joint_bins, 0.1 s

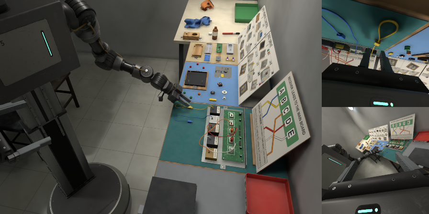R joints 58 45 -27 116 -64 30 -81, 463 -131 1360, -5 96 -26, 92 -5 -39, 110. L joints -25 20 29 89 -11 -22 -147, 342 629 846, 68 40 -62, -51 86 0, 27. Torso joints 922. Base. Camera 989 -196 1779, -53 51 -68, 72 70 -5

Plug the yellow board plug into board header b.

128 128 128 128 128 128 128 255 131 127 129 122 127 132 125 62 128 128 128 128
